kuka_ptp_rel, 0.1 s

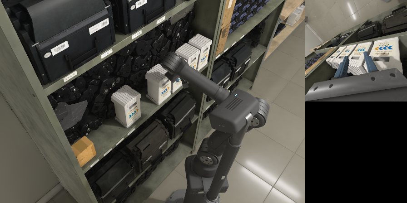R joints -60 -13 81 -37 110 12, 256 157 193, 47 -31 -83, -44 73 -52, 46. Camera -720 351 1141, 65 -4 -76, -5 -100 0

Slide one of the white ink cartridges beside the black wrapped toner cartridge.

PTP_REL {A1 -4.49, A2 -0.28, A3 1.13, A4 -2.75, A5 -0.10, A6 0.84}
